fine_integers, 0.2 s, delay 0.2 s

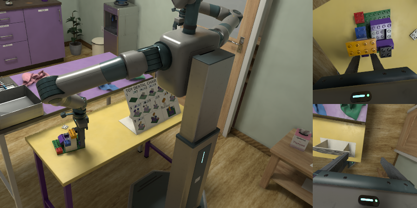R 445 -420 466, 0 0 -100, 0 -100 0, 128. L 366 432 48, 0 0 -100, 97 -24 0, 40. Base. Camera -763 1055 1134, 57 -62 -54, -69 -72 9
44455,-41974,46605,31405,-4,-38,12800,36601,43226,4832,-24747,-19347,42,3969,0,0,0

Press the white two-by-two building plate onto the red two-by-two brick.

44409,-41977,46607,31401,-4,-21,12800,38723,43133,13732,-25476,-18391,27,3969,2,1,-2
